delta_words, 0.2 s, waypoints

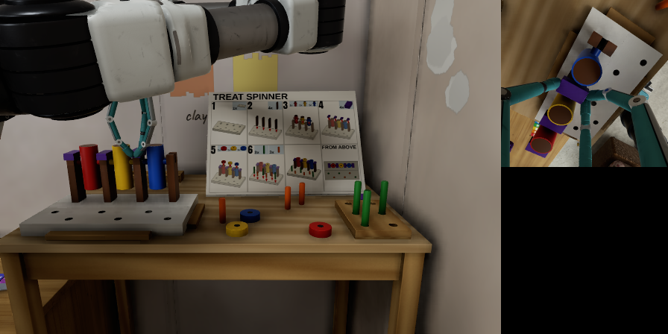R -257 142 720, -10 99 0, -1 0 -100, 26, tips 0 -45 201, 5 5 199, -5 5 200. Camera 287, 0 24 97, 100 1 0

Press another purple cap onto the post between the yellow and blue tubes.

R right 1 down 10 near 1 close 15t500526496i493482494m506481494
